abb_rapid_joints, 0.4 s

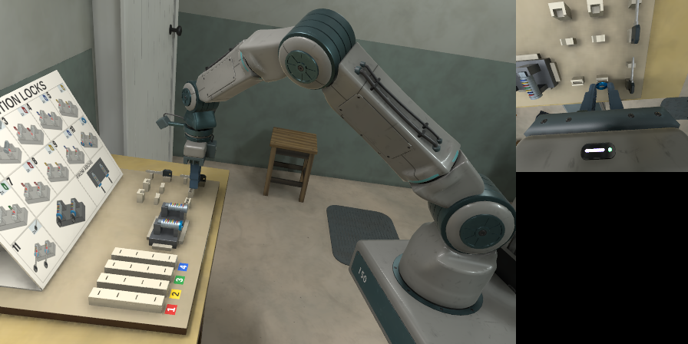R joints 19 51 -36 85 34 55 -52, 498 -390 888, 0 0 -100, -21 -98 0, 21. Torso joints 519. Base. Camera 572 464 1390, -23 -85 -47, -97 19 14
MoveAbsJ [19.3,50.6,-35.7,85.4,33.6,55.1,-52.4], vmax, fine, tool0;
g_MoveTo 20.8;
Set_torso [518.7];
Set_base [0.0,0.0,0.0];

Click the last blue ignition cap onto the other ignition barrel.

MoveAbsJ [10.8,43.6,-36.5,98.1,32.9,49.6,-49.6], vmax, fine, tool0;
g_MoveTo 0.0;
